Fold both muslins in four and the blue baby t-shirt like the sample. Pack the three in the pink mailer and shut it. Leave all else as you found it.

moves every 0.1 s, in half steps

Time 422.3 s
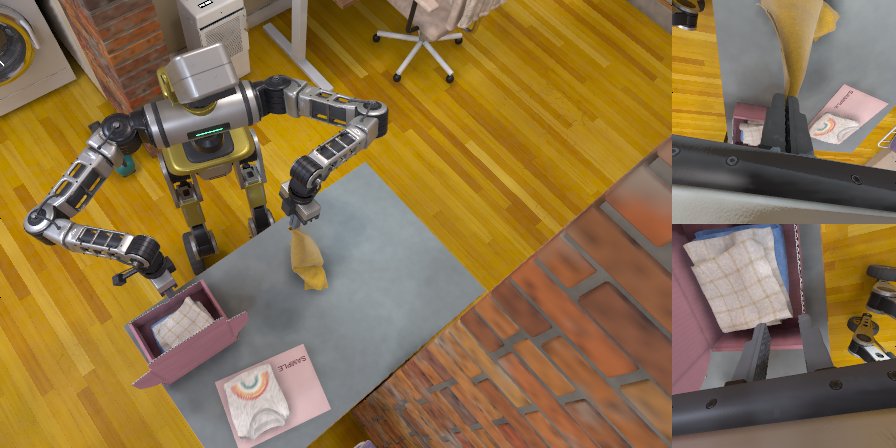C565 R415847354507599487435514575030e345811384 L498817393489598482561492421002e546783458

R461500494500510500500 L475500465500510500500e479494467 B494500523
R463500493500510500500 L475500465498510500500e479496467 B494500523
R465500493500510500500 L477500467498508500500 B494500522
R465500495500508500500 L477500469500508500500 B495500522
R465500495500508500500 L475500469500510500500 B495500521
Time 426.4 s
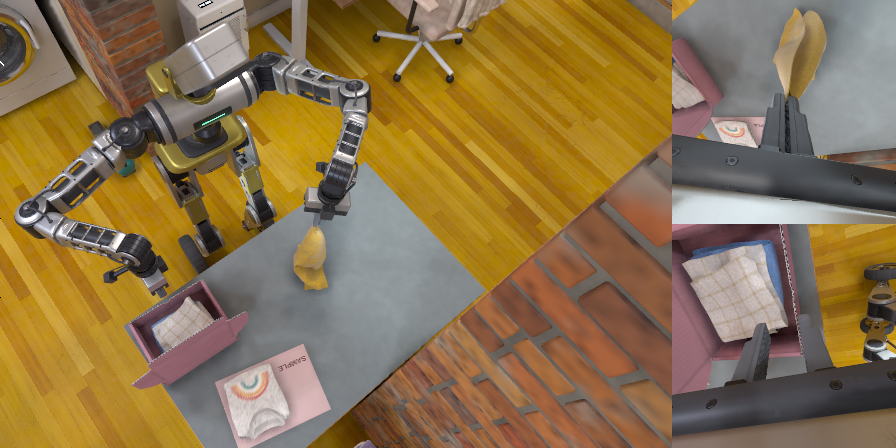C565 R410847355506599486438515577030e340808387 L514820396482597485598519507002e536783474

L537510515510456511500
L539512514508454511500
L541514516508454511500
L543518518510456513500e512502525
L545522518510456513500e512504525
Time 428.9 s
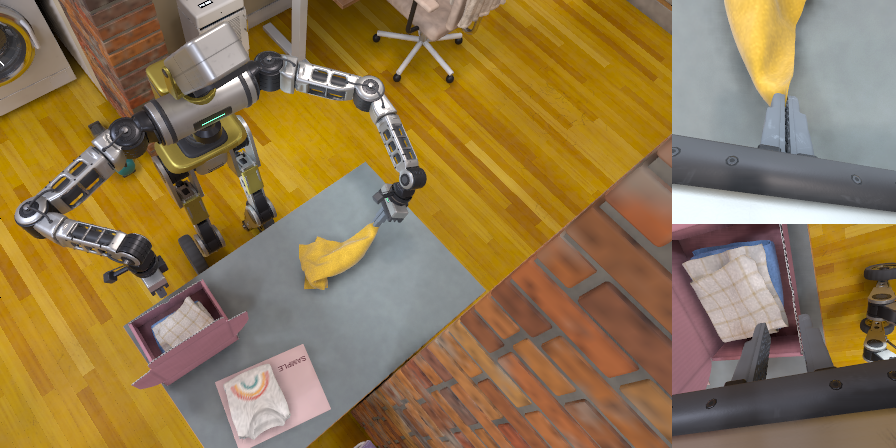C565 R410847355506599486438515577030e340808387 L561867420464590475476517596002e548807498

hold
hold
hold
hold
R538502523502498500500
R576506547502496502500
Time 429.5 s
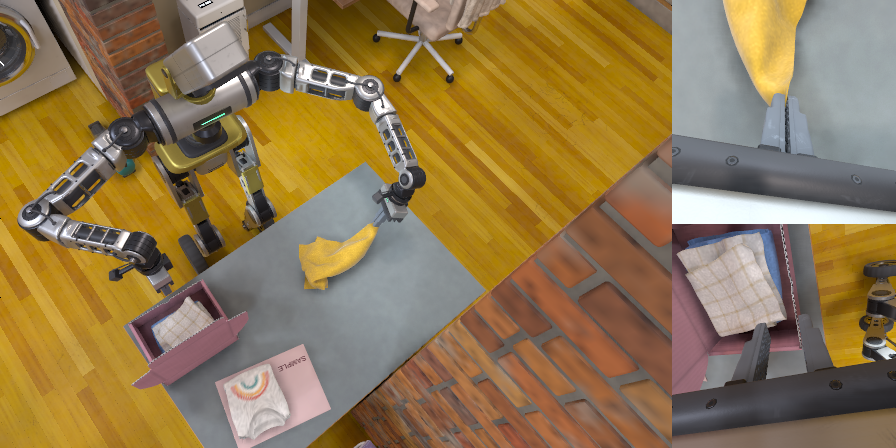C565 R415847358507599487438514577030e342809385 L560867420464590475475517595002e548807498

R591510555502494502500
R589512556502494502500
R587514554504496501500
R587516552504496501500
R586518550504494501500e586510477
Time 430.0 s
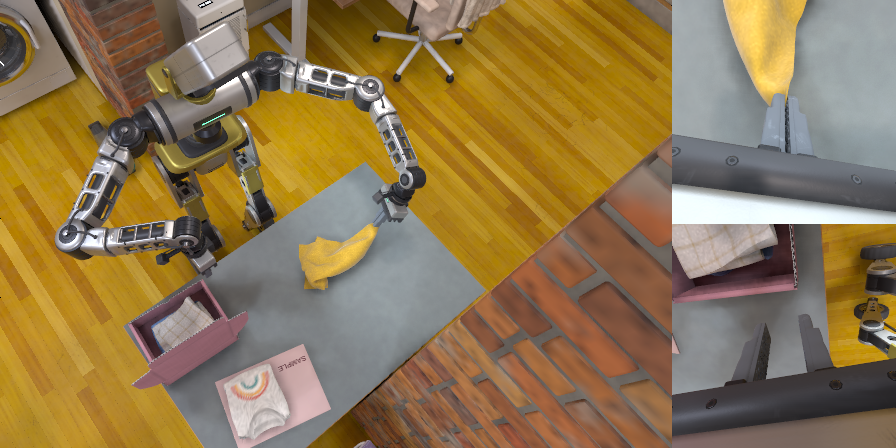C565 R440851373505599491434510574030e364814375 L560867420464590475475517595002e548807498

R584520548502494502500
R584520548502494500500
R584522548504494499497
R582524547504494501500
R582526547502496502500
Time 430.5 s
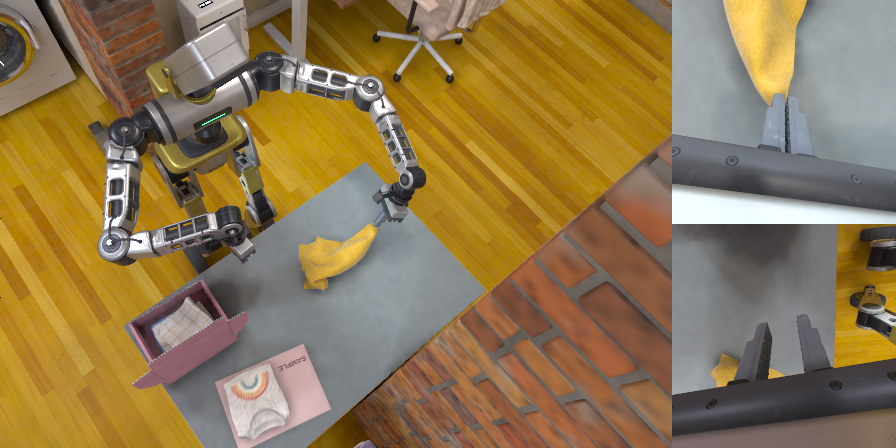C565 R462857386504600494430507571027e389817373 L560867420464590475475517595002e548807498

R586528546502496500500
R586530546502496500500
R570528538
R555524528502498500500
R548522523
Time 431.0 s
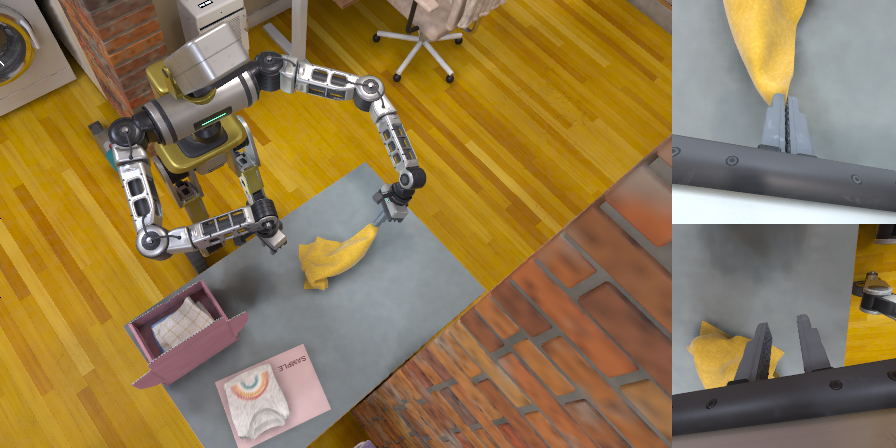C565 R482864396503600496428505569027e410821378 L560867420464590475475517595002e548807498

R550524525
R561532531500496500500
R572540536502496500500e564504537
R566540533502496500500e558506538
R550536525
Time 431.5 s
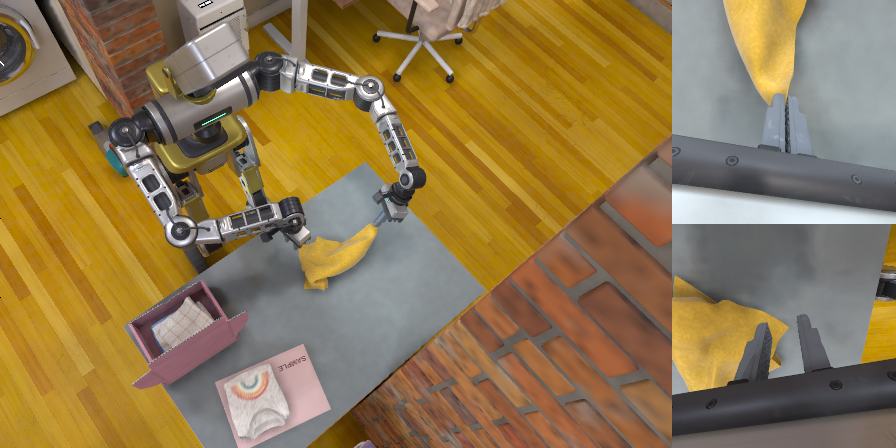C565 R498874404502600497426504567027e426823387 L561867420464590475475517595002e548807498

R535534517
R524530511
R515526508
R511522506
R505514503
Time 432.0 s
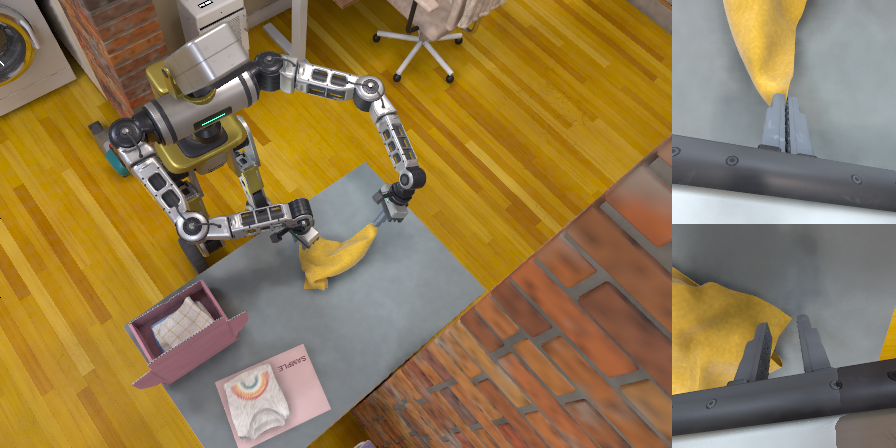C565 R504881407503600497426504567027e432826392 L560867420464590475475517595002e548807498

hold
hold
hold
R500516500
R500530500
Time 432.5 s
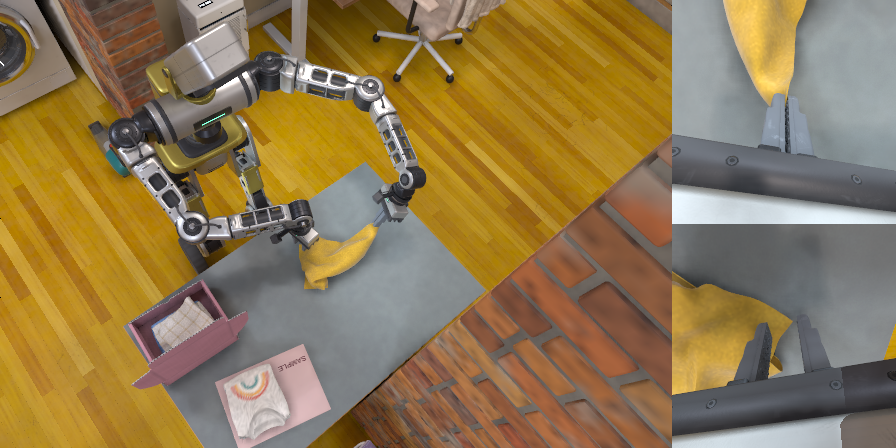C565 R503884407503600497426504567027e431827393 L560867420464590475475517595002e548807498

R500528502
R500514502
R500506500
hold
R500504500
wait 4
R500504500502500500496
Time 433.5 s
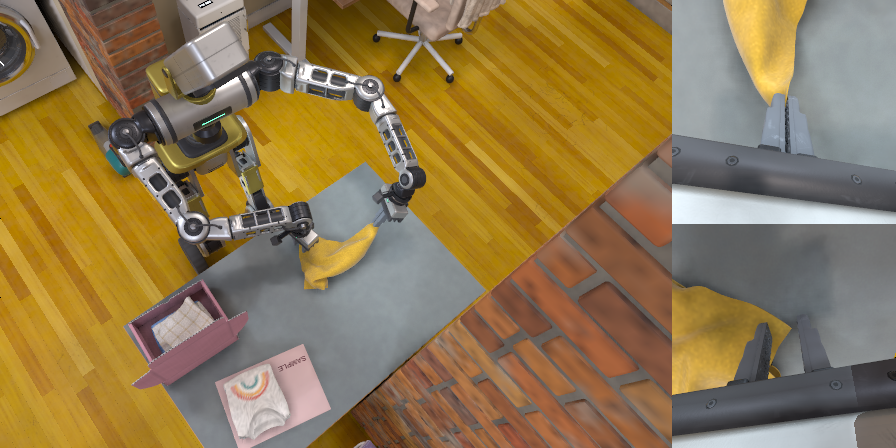C565 R504887407503600497426504567027e431829393 L560867420464590475475517595002e548807498

hold
R500504500500500502495
hold
hold
R498504500500500500495
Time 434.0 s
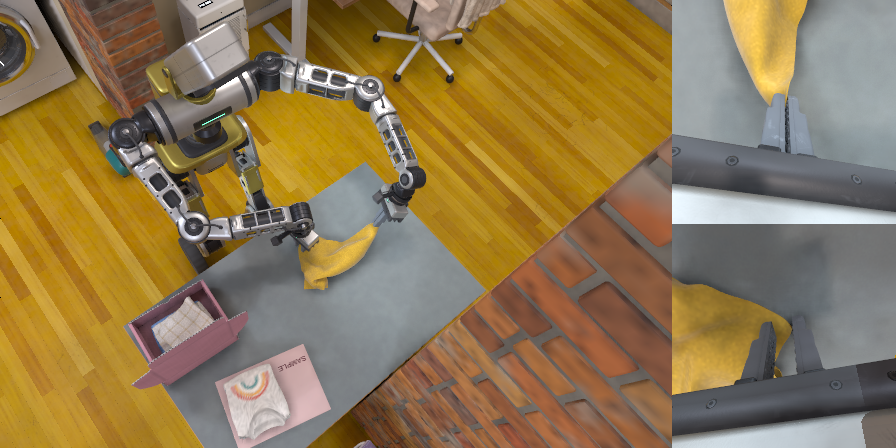C565 R504887407503600497426504567019e432829394 L560867420464590475475517595002e548807498

hold
hold
hold
R498504502502500502496
hold
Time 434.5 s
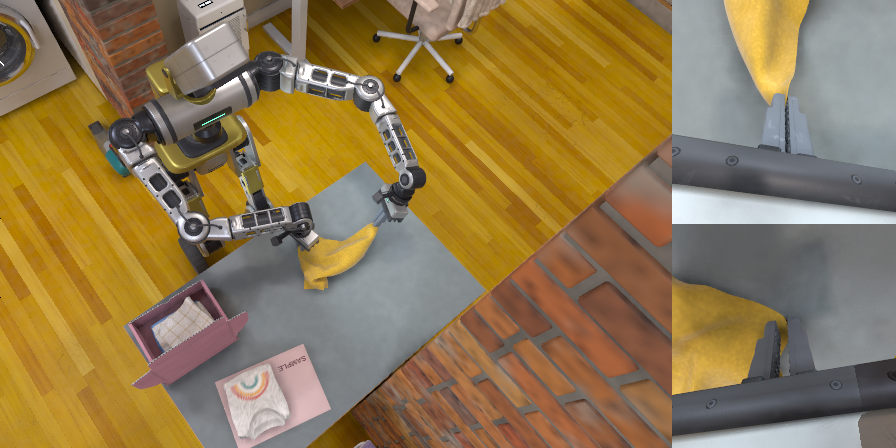C565 R504887407503600497426504567010e431829393 L560867420464590475475517595002e548807498

R498504502500500502497
hold
R498504500
hold
R498504500500498500495
hold
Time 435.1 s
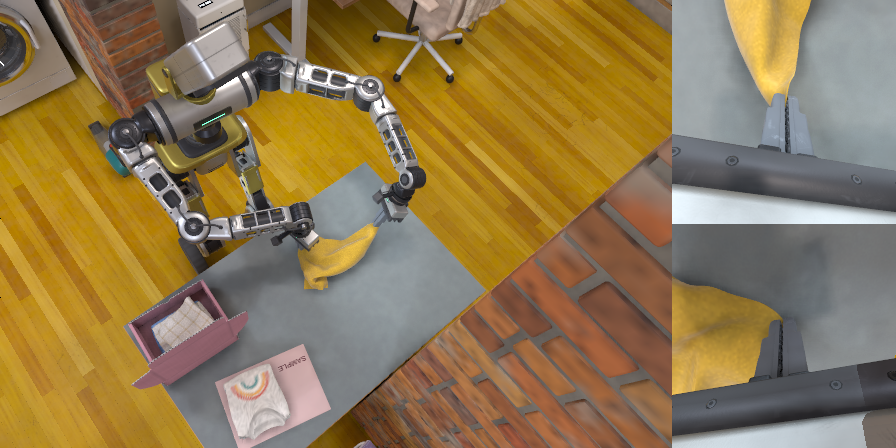C565 R504886407503600497426504567002e431829393 L560867420464590475475517595002e548807498

hold
hold
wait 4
R496482501506508497500 L500488502502498502500
R492460501509514493500 L501478506505496505500
R491448497511516490500 L499474506507494505500e502482500
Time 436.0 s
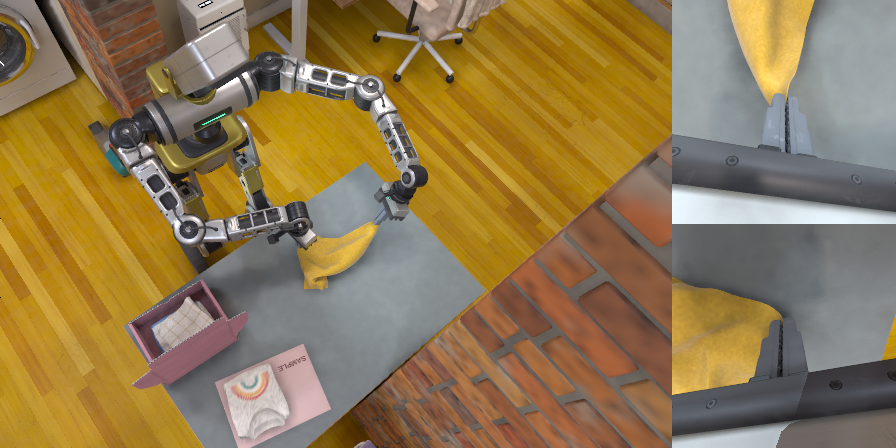C565 R503881407507600501430504572002e429828391 L561864421463590476473514595002e548806498

R491448497511514490500 L495476507507494505500
R491448497510514488500 L491478509505494505500
R489448496512516486500 L490482512505492507500
R487448494514516486500 L488482514505492507500
R485450494514514486500 L482484515505492507500
